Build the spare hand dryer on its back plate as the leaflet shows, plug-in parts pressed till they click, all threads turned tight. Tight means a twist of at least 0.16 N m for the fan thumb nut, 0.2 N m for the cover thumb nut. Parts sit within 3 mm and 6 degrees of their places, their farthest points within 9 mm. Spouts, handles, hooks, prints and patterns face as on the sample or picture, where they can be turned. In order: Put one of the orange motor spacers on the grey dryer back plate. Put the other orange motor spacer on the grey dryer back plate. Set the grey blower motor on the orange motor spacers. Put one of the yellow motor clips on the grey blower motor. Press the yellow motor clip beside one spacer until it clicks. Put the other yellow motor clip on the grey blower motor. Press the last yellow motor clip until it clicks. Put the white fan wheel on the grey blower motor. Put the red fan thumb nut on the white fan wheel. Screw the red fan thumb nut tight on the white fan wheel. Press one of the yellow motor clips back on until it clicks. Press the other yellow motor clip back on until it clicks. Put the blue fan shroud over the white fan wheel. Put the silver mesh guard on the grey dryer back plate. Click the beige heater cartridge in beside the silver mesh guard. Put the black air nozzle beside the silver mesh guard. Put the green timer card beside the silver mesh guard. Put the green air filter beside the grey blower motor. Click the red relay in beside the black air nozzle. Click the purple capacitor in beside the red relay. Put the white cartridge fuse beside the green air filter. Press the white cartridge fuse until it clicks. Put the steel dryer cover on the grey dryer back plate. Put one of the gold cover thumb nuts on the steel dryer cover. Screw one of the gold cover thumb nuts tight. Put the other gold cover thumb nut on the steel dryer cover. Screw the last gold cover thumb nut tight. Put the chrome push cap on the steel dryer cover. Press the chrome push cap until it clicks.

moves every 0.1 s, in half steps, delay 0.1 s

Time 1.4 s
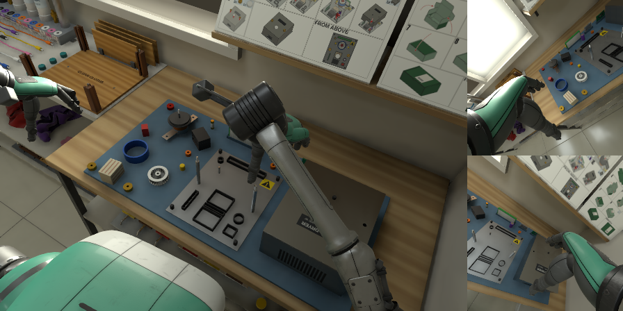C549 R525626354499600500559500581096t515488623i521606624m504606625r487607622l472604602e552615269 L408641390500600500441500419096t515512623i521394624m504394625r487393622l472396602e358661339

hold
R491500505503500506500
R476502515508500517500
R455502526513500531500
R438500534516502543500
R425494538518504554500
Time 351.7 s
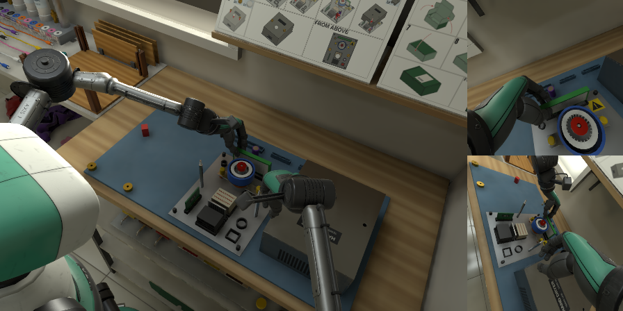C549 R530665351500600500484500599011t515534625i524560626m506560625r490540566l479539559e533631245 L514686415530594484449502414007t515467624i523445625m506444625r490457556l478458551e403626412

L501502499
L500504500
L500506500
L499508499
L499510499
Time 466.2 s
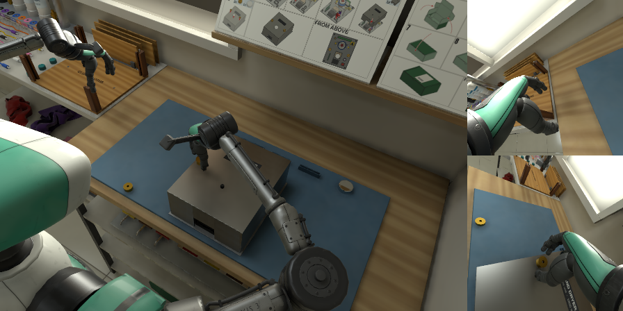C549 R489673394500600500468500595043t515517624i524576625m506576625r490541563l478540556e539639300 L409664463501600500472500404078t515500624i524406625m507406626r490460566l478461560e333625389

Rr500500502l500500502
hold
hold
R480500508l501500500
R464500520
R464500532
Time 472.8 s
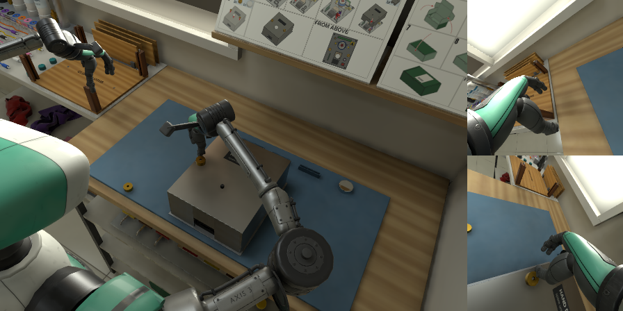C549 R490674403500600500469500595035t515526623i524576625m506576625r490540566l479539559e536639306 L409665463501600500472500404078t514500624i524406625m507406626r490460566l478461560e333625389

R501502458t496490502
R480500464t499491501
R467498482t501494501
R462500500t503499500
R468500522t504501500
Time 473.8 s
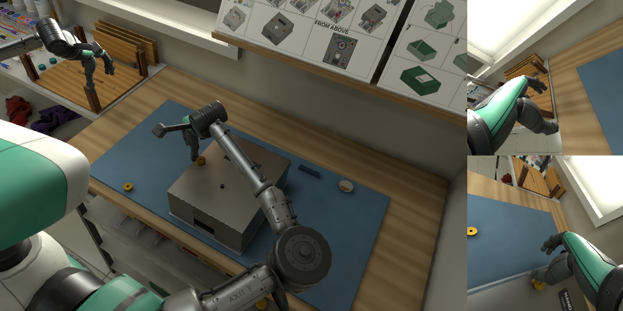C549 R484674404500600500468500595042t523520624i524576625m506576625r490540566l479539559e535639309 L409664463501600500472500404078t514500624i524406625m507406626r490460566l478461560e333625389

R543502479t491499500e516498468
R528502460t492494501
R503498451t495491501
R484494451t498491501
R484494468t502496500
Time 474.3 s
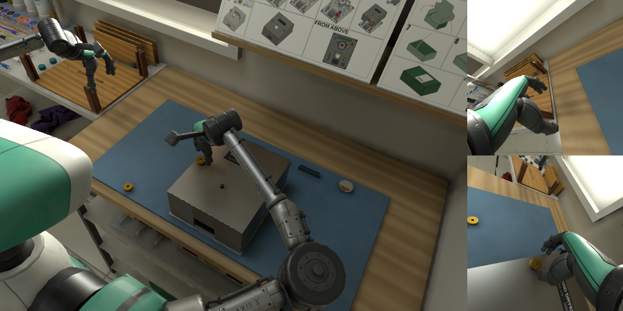C549 R490674395500600500468500595043t511518624i524576625m506576625r490540566l479539559e539639300 L410664462501600500472500404078t515500624i524406625m507406626r490460566l478461560e333625389

Rt503499500
hold
hold
R500500500t501500500
hold
hold
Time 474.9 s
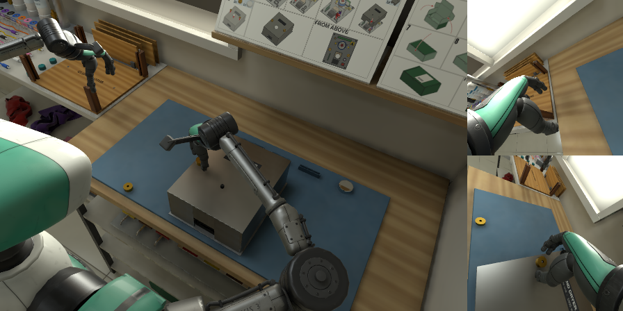C549 R489673394500600500468500595044t515517624i524576625m506576625r490540566l479539559e539639299 L409664463501600500472500404078t514500624i524406625m507406626r490460566l478461560e333625389

hold
R481502509
R464504520
R464504532
R479502539
R502500540t499503500
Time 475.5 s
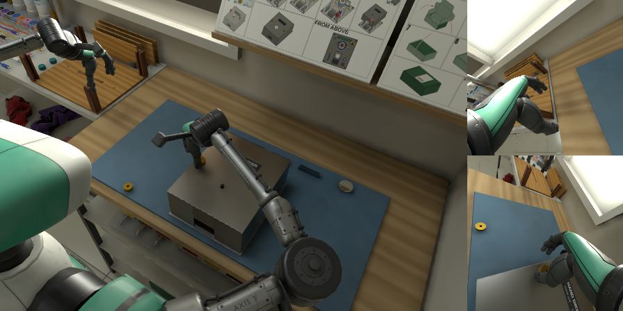C549 R483674398500600500468500595048t517513624i524576625m506576625r490540566l479539559e536639307 L409664462501600500472500404078t515500624i524406625m507406626r490460566l478461560e333625389

R523500533t498506500
R541500519t495506500e502496496
R549500503t490504500
R543502479t489498500
R527502458t492494500
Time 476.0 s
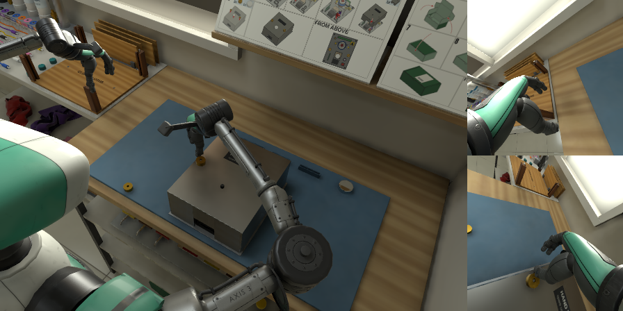C549 R489674404500600500469500595036t516525624i524576625m506576625r490540566l479539559e536639306 L409665463501600500472500404078t514500624i524406625m507406626r490460566l478461560e333625389

R503498451t496493500
R484494454t500496500 L499498499
R482496470t503498500
Rt504499500
hold
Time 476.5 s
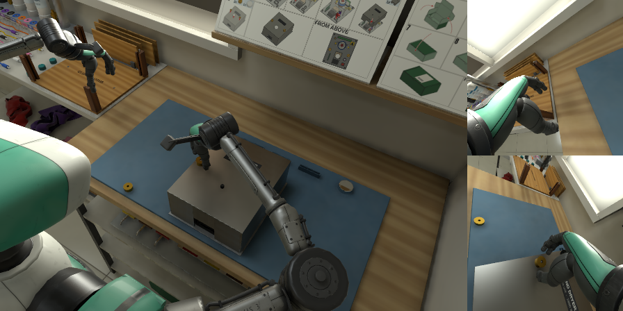C549 R489673394500600500468500595044t512517624i524576625m506576625r490540566l479539559e539639299 L409664462501600500472500404078t515500624i524406625m507406626r490460566l478461560e333625389

hold
R500498500
hold
hold
hold
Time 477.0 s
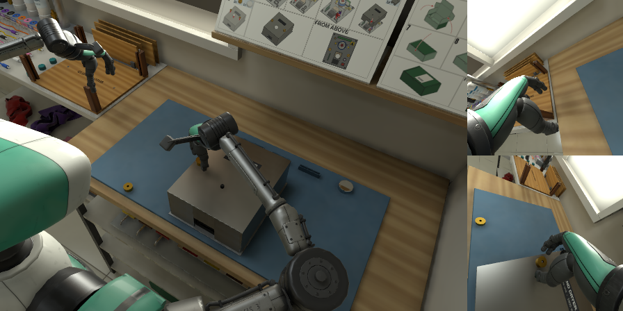C549 R489673394500600500468500595044t515517624i524576625m506576625r490540566l479539559e539639299 L409665463501600500472500404078t515500624i524406625m507406626r490460566l478461560e333625389

Rt500505500i500495500m500495500
hold
Ri500495500
Rt500501500i500499500m500499500
Rt501508499i499496499m500496499r500500499l500500499
Rt501500500i500499500m500499500r501500500l500499500
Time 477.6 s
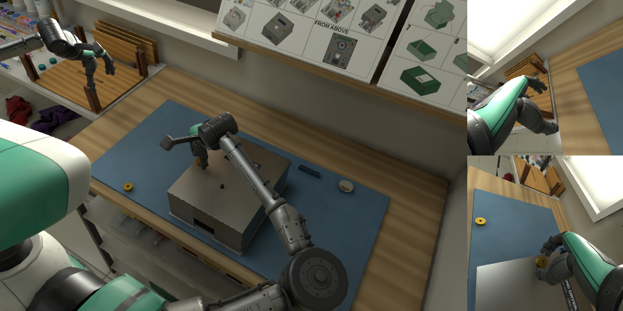C549 R489673394500600500468500595033t515522624i524571625m506571625r490540566l479539559e539639299 L409665463501600500472500404078t515500624i524406625m507406626r490460566l478461560e333625389

R500500497t501508499i500495500m500495499r500500499l500500499
R500502494t500498501i500502501m500501501r500500501l500500501
R499502493500486500500i500502500
R500500494500460500500
R501500499499432499500
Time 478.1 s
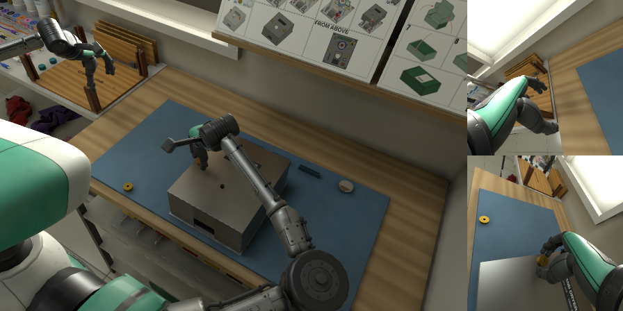C549 R489674393500600500457500590032t515523625i523571625m506570626r490540566l479539560e539641299 L409664463501600500472500404078t515500624i524406625m507406626r490460566l478461560e333625389

R500500500499410499500
R500500500499396501500e477518552
R501500501499390501500
R501498501500390500500
R500500500500390500500
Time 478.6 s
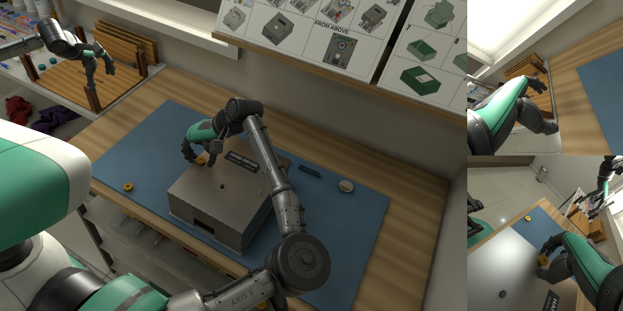C549 R489674393500600499403500522033t515523625i524571625m506570626r490540566l479539560e532645313 L410665463501600500472500404078t515500624i524406625m507406626r490460566l478461560e333625389

R500500500500398500500e440488579
R499500499500416500500
R500498500500442500500t500506500i500496501m500494500
R500500500499472499500i500496501
Rt500506500i500495500m500494500
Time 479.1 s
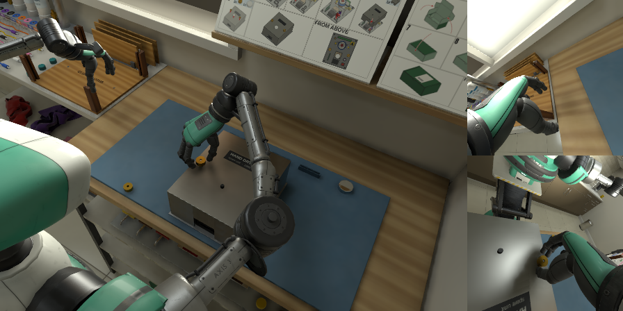C549 R489674393499600500408499460026t515527625i524568626m506566626r490540566l479539560e521643327 L409665463501600500472500404078t514500624i524406625m507406626r490460566l478461560e333625389

Rt500505499i500493499m500494499
Rt500500499i500493499m500494499
Rm500499500
Rt500505499i500499500m500497499r500500499
Rt501515496i499496498m500494497r500500497l500500498
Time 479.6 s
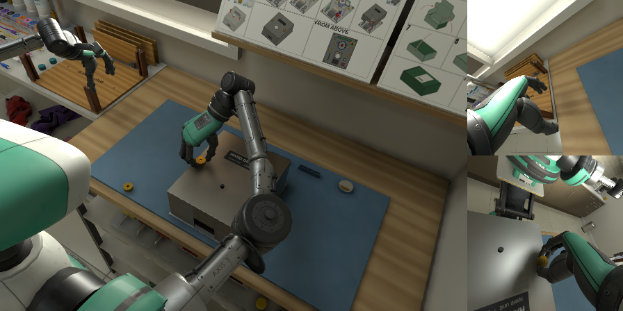C549 R489674393500600499408500460021t515527624i524563626m506563626r490540566l479539560e521643327 L409665463501600500472500404078t515500624i524406625m507406626r490460566l478461560e333625389

Rt502520495i499494498m500491496l501500497
Rt502518495i499493497r500500497
Ri499492498m499491496r500500497l501501497
Rm499490496r500500497
R500498497500518500500t502517495r500500497l500500498
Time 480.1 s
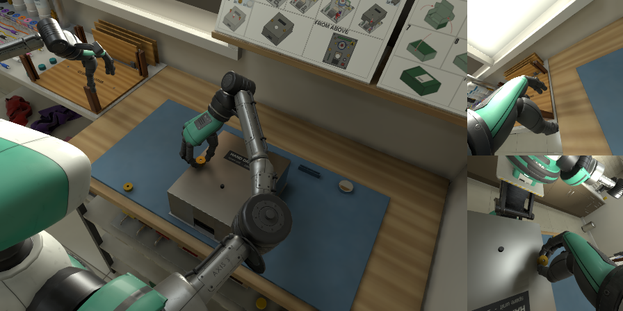C549 R489674393500600499408500460017t515530624i524563625m506563625r490540562l479540556e521643327 L409665463501600500472500404078t515500624i524406625m507406626r490460566l478461560e333625389

R500500497501550499500r500500497l500500498
R500500497501574499500e552508442
R501500499501582501500t503520494i498491497m500490496r500501497l500501498
R500500500501564501500t503522492i498490496m500489495l500501498
R500500500501534501500t504523492i498489496m500488495
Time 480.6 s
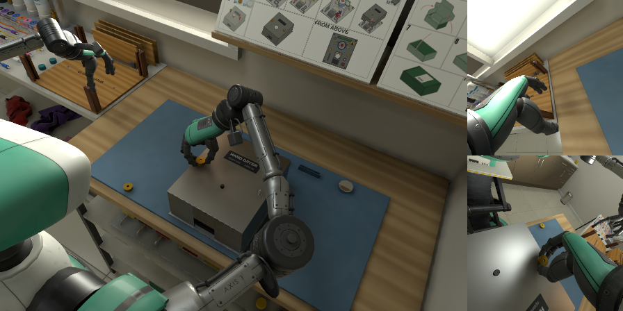C549 R489674393500600500401500514017t514530624i524562625m506563626r490541558l479541553e531645315 L409664463501600500472500404078t515500624i524406625m507406626r490460566l478461560e333625389

Rr500501498l500501498
Rt503520493i498490497m499489495
Rt503516495i498493498m499491496r499501499
Rr499502499
hold
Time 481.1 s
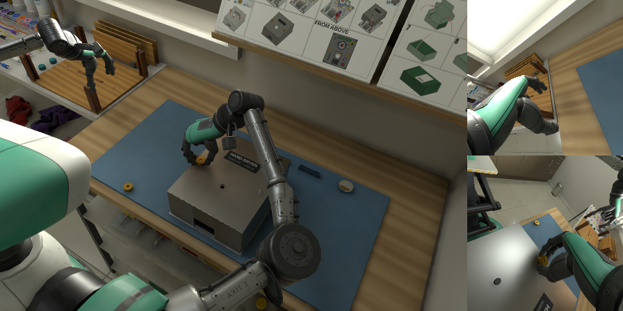C549 R489674393500600500402500518017t515530624i523563625m506562625r490542556l478542551e532645314 L409665463501600500472500404078t515500624i524406625m507406626r490460566l478461560e333625389

R500500497t502516495i499492497
hold
hold
R500500497499534499500t502519494i499490497m500490496
R500500497499566499500t502522493i498489497m500489495e530492450
R500500497500582500500t502523492m500488495
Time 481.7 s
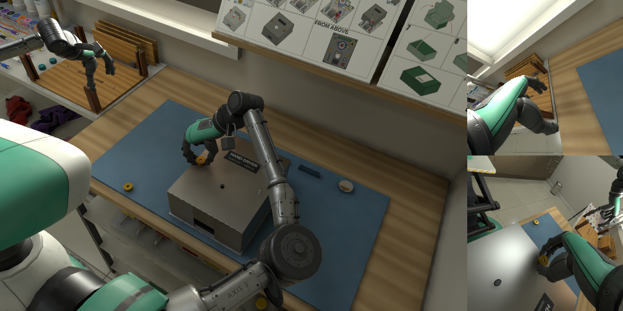C549 R489674393501600499406501533017t515530624i524563625m506562625r490543555l478542551e535645309 L409665463501600500472500404078t515500624i524406625m507406626r490460566l478461560e333625389

R500500497501578501500
R500500497501550501500t503522492i498488496
hold
hold
hold
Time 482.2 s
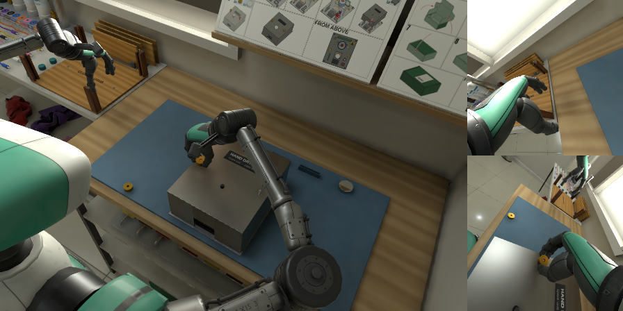C549 R489674393500600500428500570017t514531624i523563625m506563626r490543555l478542551e538643302 L409665463501600500472500404078t515500624i524406625m507406626r490460566l478461560e333625389

R501500499500534500500e506484483
R500500497500566500500
R500500497501582499500
R500500497501578499500
R500500497500552500500
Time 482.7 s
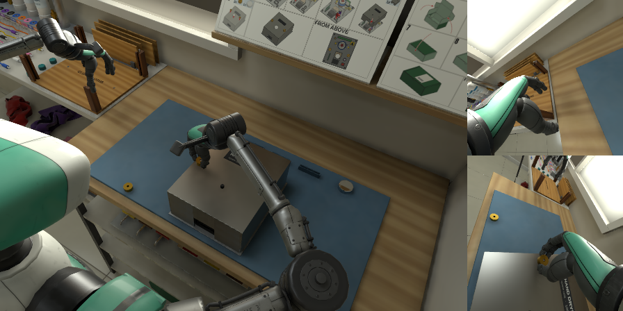C549 R489674393500600500465500594017t515531624i523563625m506563626r490543555l478542551e539639298 L409665463501600500472500404078t515500624i524406625m507406626r490460566l478461560e333625389

hold
hold
hold
R500500497500532500500
R500500497500566500500e491478520
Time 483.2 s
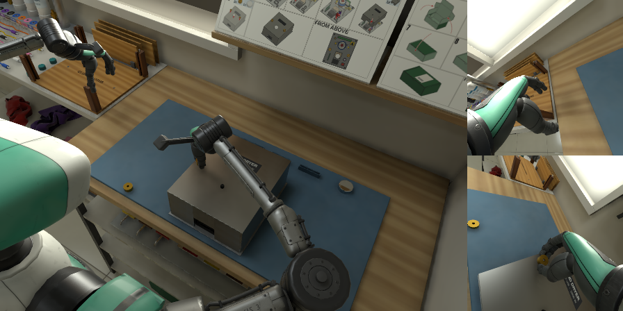C549 R489674393500600500482500598017t515531624i523564625m506563626r490543555l478542551e539638299 L409665463501600500472500404078t514500624i524406625m507406626r490460566l478461560e333625389

R499500499499582499500
R499500499499578499500
R500498497501552499500
hold
hold
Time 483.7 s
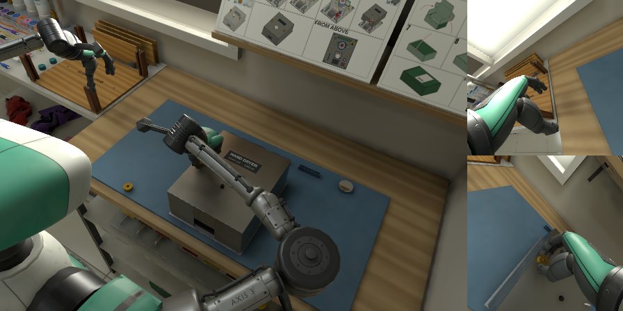C549 R489674393500600500537500593017t515531624i523564625m506563626r490543555l478542551e536634305 L409665463501600500472500404078t514500624i524406625m507406626r490460566l478461560e333625389

hold
R500500497499532501500
R499500499499566501500e470480547
R499500499499582499500t502520493i498486495m499487494
R499498499500578497500
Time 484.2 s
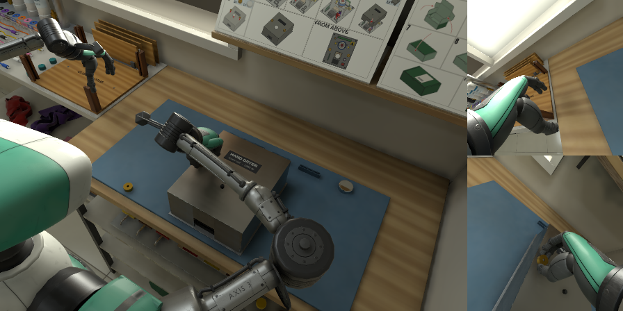C549 R489674393499600500563500577017t515531624i524564625m506563626r490543555l478542551e531631313 L410664463501600500472500404078t515500624i524406625m507406626r490460566l478461560e333625389

R500500497499550499500
R500498497500520500500
hold
hold
R500500497499510499500
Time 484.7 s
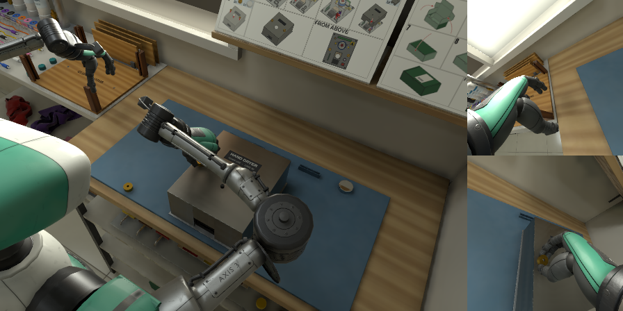C549 R489674393500600500583500556016t514531624i524563625m506563625r490543555l478542551e528631318 L410665463501600500472500404078t515500624i524406625m507406626r490460566l478461560e333625389

R500500497499520499500e484482515
R500498497500524500500e481466512
R500498497500524500500e481464509
R500498497499516501500t506521493
hold
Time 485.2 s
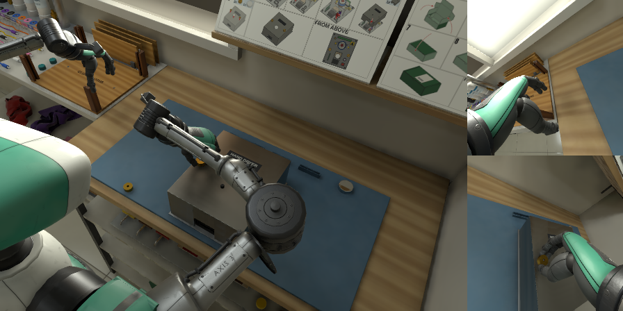C549 R489674393500600500590500543016t513531624i524562625m506563625r490543555l478542551e525625321 L409665463501600500472500404078t514500624i524406625m507406626r490460566l478461560e333625389

hold
hold
R500500497500510500500e493488504
R500500497500520500500e484472507
R500498497500524500500e477466511
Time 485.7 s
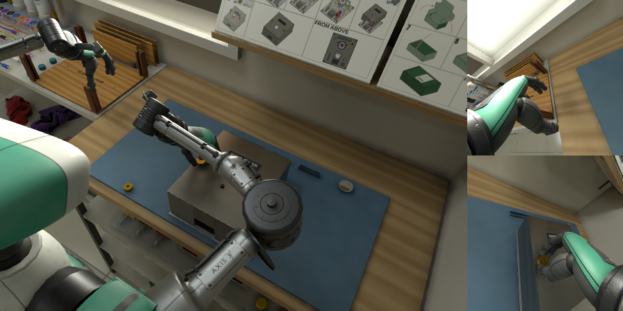C549 R489674393500600500593500536016t513531624i524562625m506563625r490543555l478542551e522622322 L409665463501600500472500404078t515500624i524406625m507406626r490460566l478461560e333625389

R500498497499524499500e477470511
R500500497500516500500t507522492
hold
hold
hold
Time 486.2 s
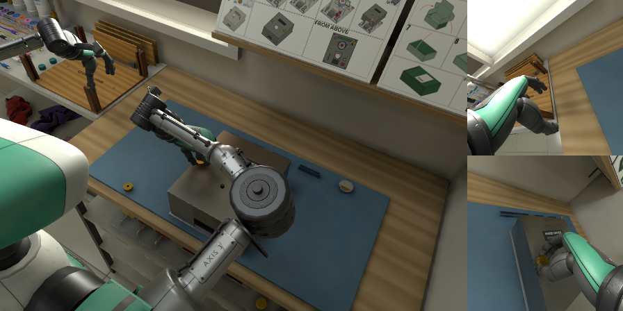C549 R489674393500600500597500523016t515531624i524563625m505562625r490543555l478542551e520619323 L409665463501600500472500404078t515500624i524406625m507406626r490460566l478461560e333624389

R500498500500510500500e487484504 Le500502500
R499498499500520500500e476472509
R500498497499524499500e471470511
R500498497499522499500e474474508
R500498497500514500500
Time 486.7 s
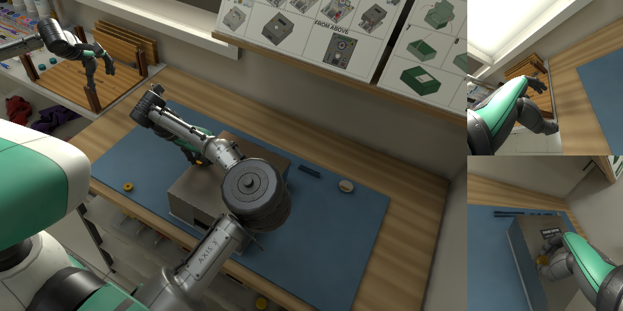C549 R489674393500600500599500511016t516531624i524563625m505562625r490543555l478542551e515613325 L409665463501600500472500404078t515500624i524406625m507406626r490460566l478461560e333625389

hold
R501498499500502500500
hold
hold
R500500497500516500500
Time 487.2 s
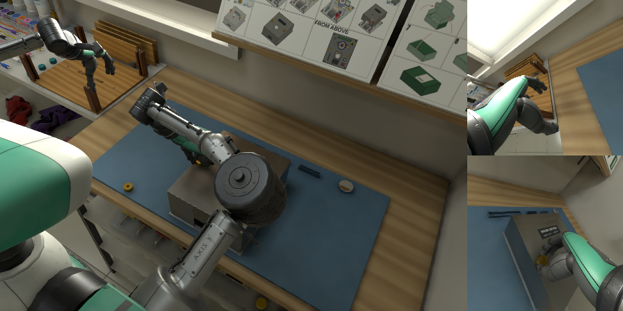C549 R489674393500600500600500506016t515531624i524563625m505562625r490543555l478542551e514613325 L409665463501600500472500404078t515500624i524406625m507406626r490460566l478461560e333625389

R500500497500530500500
R500500497500536500500e478500518
R500500497500534500500t503522493m500489496e476492515
R500498497500522500500
R500498497500510500500
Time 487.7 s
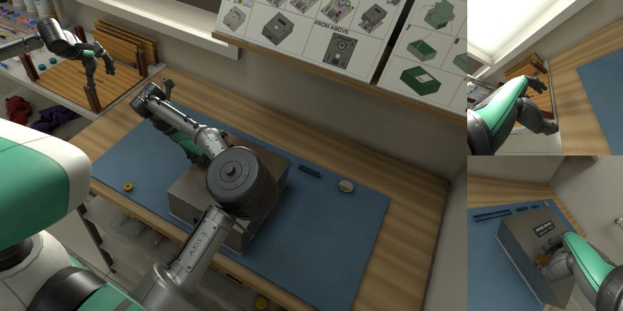C549 R489674393500600500598500482016t516530624i524563625m505561625r490543555l478542551e510613328 L409665463501600500472500404078t515500624i524406625m507406626r490460566l478461560e333625389

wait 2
R499500499t502517495i498490497m500493497
Rt501506499i499497499m500497499
Rt500499500i500501500m500501500
Rt500499500i500501500m500501500
Rt500498500i500502500m500502500
Rt500498500i500502500m500502500
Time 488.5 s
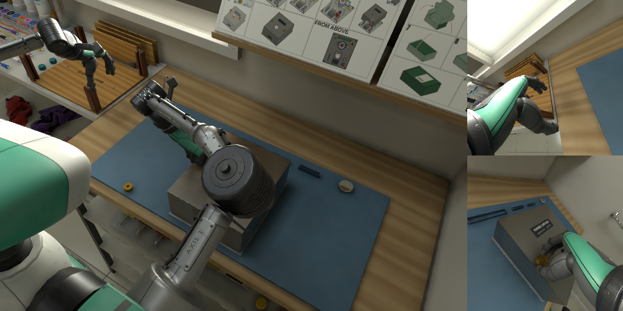C549 R489674393500600500598500480021t516528625i524565625m506563626r490543555l478542551e509613329 L409665463501600500472500404078t514500624i524406625m507406626r490460566l478461560e333625389

Rt500495500i500506500m500507500r500499501l500499501
Rt500495500i500506500m500507500r500499502
Ri500504500r500498506l501498505
Rr500499504l501499504
Rt499500500r500498507l501498504
Rr500499505l500499505
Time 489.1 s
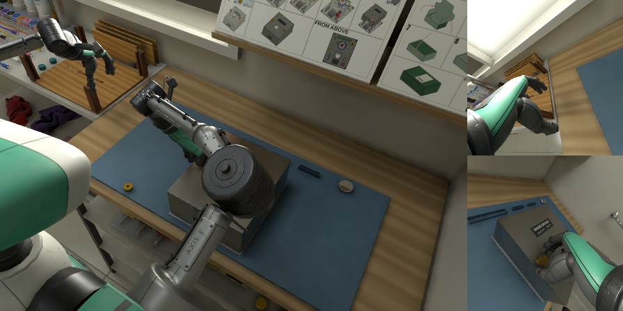C549 R489674393500600500598500480033t516523625i524571625m506570626r490541561l478540555e509613329 L409665463501600500472500404078t515500624i524406625m507406626r490460566l478461560e333625389

R500498500500496500500m501500500r500499505
R500498500500472500500r500500502
R500498500500444500500r500500501
R501500499500418500500e545484452
R501500499500398500500
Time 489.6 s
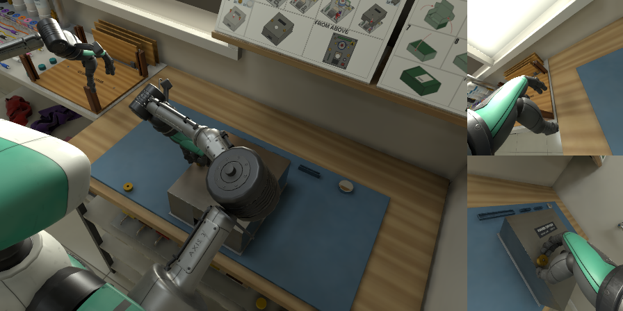C549 R488674393500600500600500507033t515523625i524571625m507570626r490540566l478539559e515611323 L409665463501600500472500404078t514500624i524406625m507406626r490460566l478461560e333625389

R500498497500388500500
R500498497499388501500e571512418
R500500497499388501500
R499500499500388500500e560534424
R500500500501390501500
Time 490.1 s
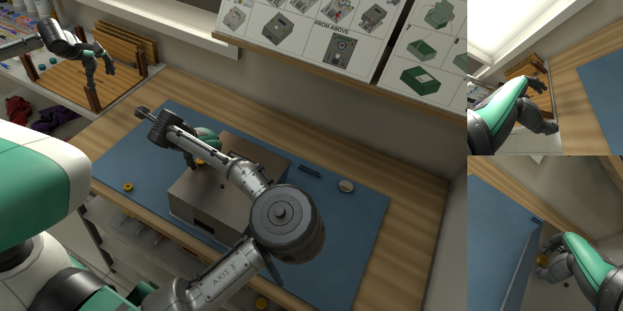C549 R488674393501600499548501588033t515523625i524571625m507570626r490540566l478539559e532615304 L409665463501600500472500404078t514500624i524406625m507406626r490460566l478461560e333625389

R501500499500394503500
R501500499500400503500e528542465 Le499500499
R503500500500404503500
R501500501500410503500
R501500501500420503500
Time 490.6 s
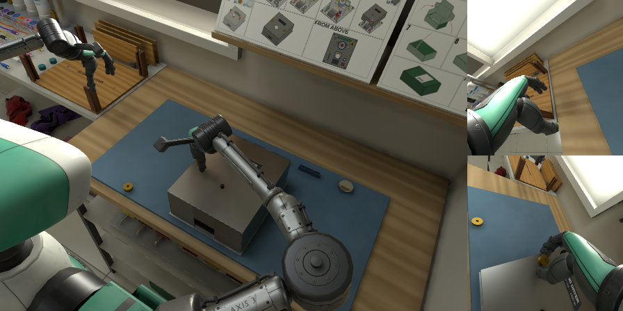C549 R488674392501600500460501592033t515523625i524571625m507570626r490540566l478539559e538626297 L409665463501600500472500404078t515500624i524406625m507406626r490460566l478461560e333625389

R500498500500440503500t500506500i500496500m500494500
R500498500499470501500
R500500500500490500500i500496500m500494500
Rt500505500i500495500m500499499
Rt500505500
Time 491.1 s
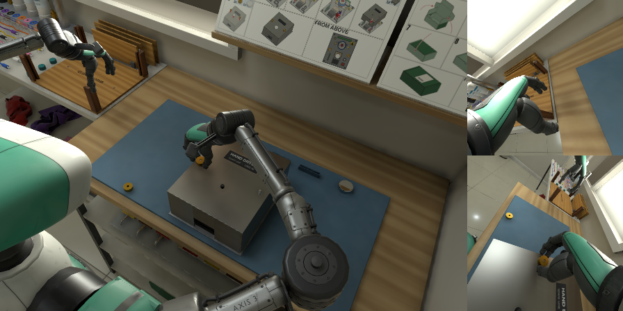C549 R489674393500600500431500572023t515528625i524567625m507566626r490540566l478539559e538631300 L409665463501600500472500404078t515500624i524406625m507406626r490460566l478461560e333625389

Rt500499500i500495500
Ri500495500
Rt500503499i499500500
Rt501512497i499497499m499495499r500500499l501501499
Rt502520494i498494497m499492497r500500497l501501497
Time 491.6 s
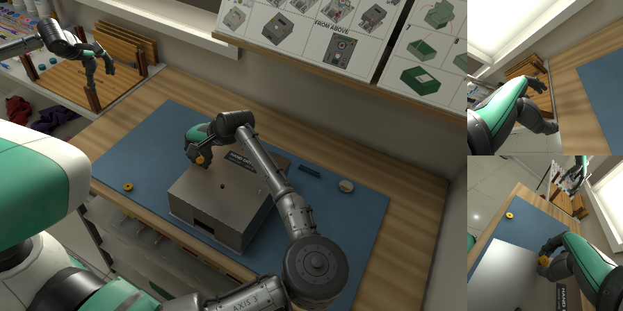C549 R489674393500600500431500572020t515529625i524562626m507566625r490540566l478539559e538631300 L409665463501600500472500404078t515500624i524406625m507406626r490460566l478461560e333625389

Rt502517496m499493498
Rt502517495i499492497m500492497r500500497
R500498500500516500500r500500497l501500498
R500498500500548500500l501501498e502470479
R500498500500572500500r500500497l500501498
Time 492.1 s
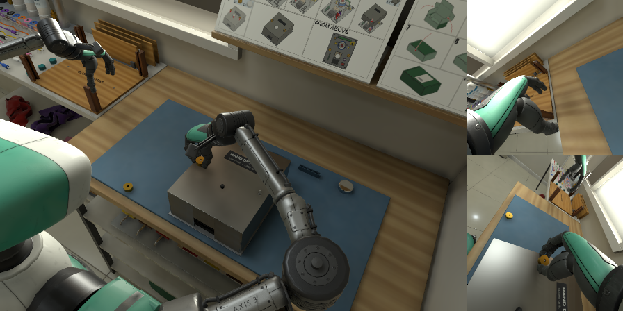C549 R489674392500600500434500575017t515531624i524562625m506565625r490540562l479540556e538630299 L410665463501600500472500404078t515500624i524406625m507406626r490460566l478461560e333625389

R500498500500580500500i498493498r500500497l500500498
R499498501501568499500
R501498501501538499500t505517495i498492498m499491497r500501497l500501498
Rt506520493i498491497m499490496l500501498
Rt508523492i498490497m499488495
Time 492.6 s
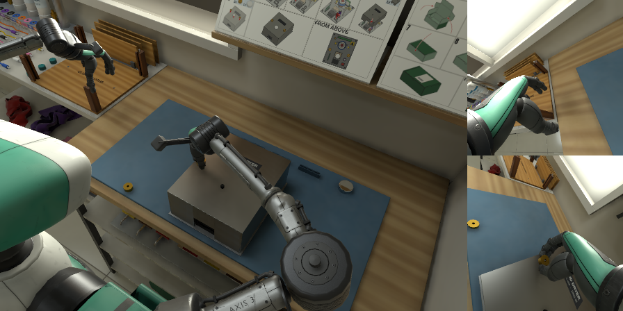C549 R488674392500600500483500599017t511532624i524561625m506566625r490541558l478541553e537622296 L409664463501600500472500404078t515500624i524406625m507406626r490460566l478461560e333625389

Rt508524491r500501499l500501499
R501498501500508500500t509530487i497486495m500485493
R501498501500520500500t509532486i497485494m500484493r500501499e494484503
R500498500500528500500r500501499
R500498500500532500500
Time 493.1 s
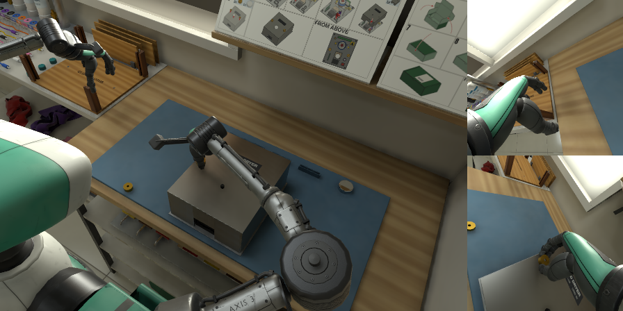C549 R488674392500600500491500600015t512533624i525561625m506565625r490542556l478542551e536619297 L409664463501600500472500404078t515500624i524406625m507406626r490460566l478461560e333624389

R500498500500526500500
R501498499500514500500t512532486r499501500
hold
hold
R501498499500514500500
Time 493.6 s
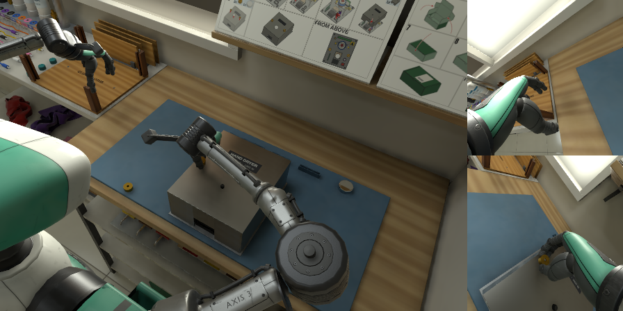C549 R488674392500600500505500600015t510533624i525560625m506566625r490543556l478542551e535618298 L409665463501600500472500404078t515500624i524406625m507406626r490460566l478461560e333625389

R500498500500526500500t513532485m499483492
R500498500500532500500
R501498499500532500500e485482517
R503498500500522500500
Rt505529487i496486494m499479491
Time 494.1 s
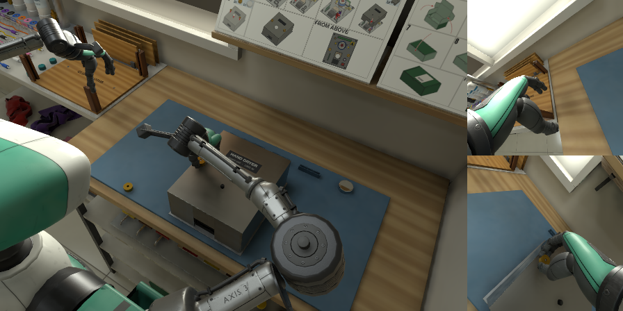C549 R487674393500600500527500596012t519536623i525559624m506567625r490543556l478542551e533615301 L409665463501600500472500404078t515500624i524406625m507406626r490460566l478461560e333624389

hold
hold
R504498499499514499500t504529487i497486495
R504498499499526499500
R503498500500532500500
